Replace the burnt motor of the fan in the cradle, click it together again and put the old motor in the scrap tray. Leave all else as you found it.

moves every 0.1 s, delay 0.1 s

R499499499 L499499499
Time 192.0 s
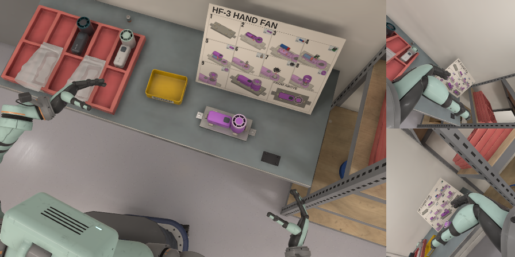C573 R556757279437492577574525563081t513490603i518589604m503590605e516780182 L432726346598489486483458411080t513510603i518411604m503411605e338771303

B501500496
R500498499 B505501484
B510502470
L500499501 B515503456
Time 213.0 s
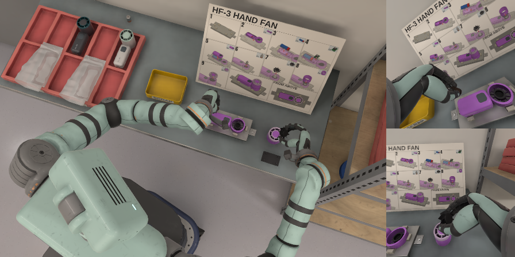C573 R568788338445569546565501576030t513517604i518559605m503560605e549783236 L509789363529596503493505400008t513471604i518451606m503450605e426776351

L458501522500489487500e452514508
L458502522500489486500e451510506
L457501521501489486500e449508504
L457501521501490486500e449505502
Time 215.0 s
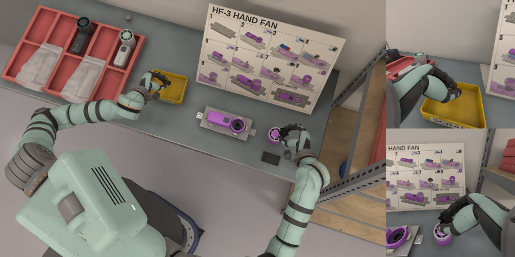C573 R568788338445569546565501576030t514516605i517559605m504559605e549783236 L471800387567570523532500405008t513472604i518451606m503450605e377785346

L502512500e502501499
L501508500t501494498i500504498m500502499e502501499
L500507499t501500500i500501500m500501500e501501499
L499505499t500501500i500499500m500499500e501501500
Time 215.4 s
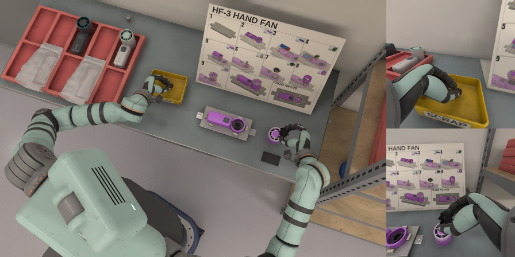C573 R568788338445569546565501576030t514516605i517559605m504559605e549783236 L472806387567570523532500405009t513473604i518451605m503450605e377786346

Lt500501500i500498500m500498500
Rt499514497 Lt500502500i500498500m500497500
Lt500502500i500497500m500497500
Lt500507500i500491500m500493500
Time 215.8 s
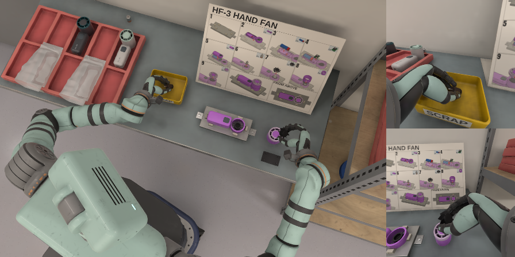C573 R568788338445569546565501576030t513516605i517559605m504559605e549783236 L472806387567570523532500405014t513475605i518448606m503447605e377786346

Lt500506500i500492500
Li500495500
hold
hold
L500499500
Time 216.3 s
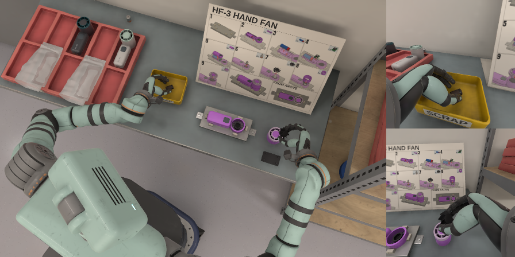C573 R568788338445569546565501576030t512516605i517559605m504559605e549783236 L472806387567570523532500405026t513480605i518441606m503441605e377786346

hold
L500499499
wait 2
L499486499499501505500
L499473501498502509500
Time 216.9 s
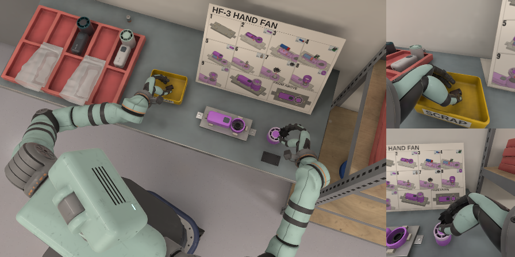C573 R568788338445569546565501576030t512516605i517559605m504559605e549783236 L472806387566571522532500405027t513481605i518441606m503441605e378786346

L499465504497504512500e516488517
L496461509497505515500e517483522
L487467522498504514500e507479522
L479476535498503512500e496475521
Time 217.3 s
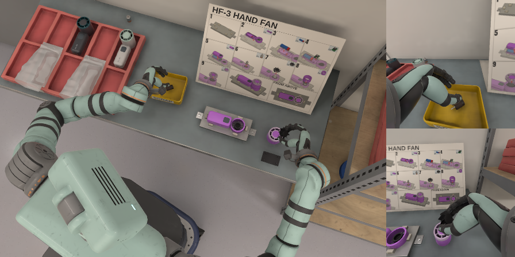C573 R568788338445569546565501576030t512516605i517559605m504559605e549783236 L470791390553584516526502403027t513481605i518441606m503441605e383779354

L475481541498503510500e490473519
L474483542498503510500e490473517
Rt502514497m500495499 L474486542498503510500e492474515
L475487542498503510500
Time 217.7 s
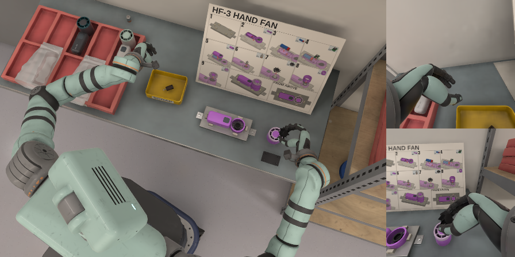C573 R568788338445569546565501576030t512516605i517559605m503559605e549783236 L459784408539592510521502402027t513481605i518441606m503441605e378767362

L475489542498503510500
L474492542499503510500
L474495543499503510500
L474498543498502511500
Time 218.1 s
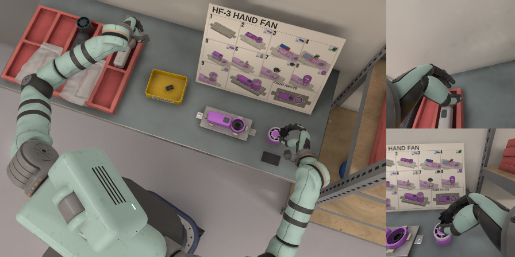C573 R568788338445569546565501576030t513516605i517559605m503559605e549783236 L448781428524597505515501401027t513481605i518441606m503441605e378758367

L474502542499503511500
L475508541499503511500
L477516538499502510500
L480522533500502508500
